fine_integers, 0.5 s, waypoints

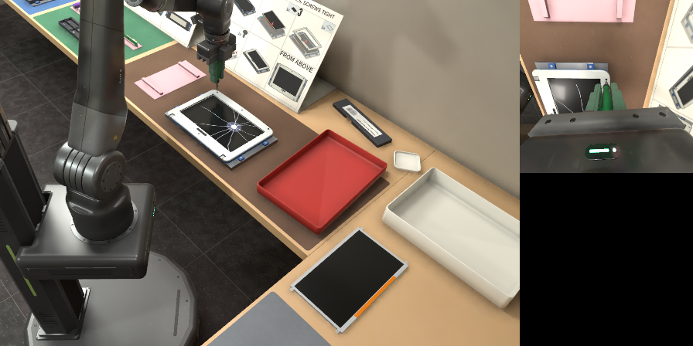R 335 404 84, -1 1 -100, 68 73 0, 17. Base. Camera 370 -765 900, 7 69 -72, 100 -4 5
33498,40423,8388,-11431,-29126,-97,1696,0,0,0

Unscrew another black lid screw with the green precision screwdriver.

33588,40459,8351,-25505,-18242,-174,763,3,-1,0
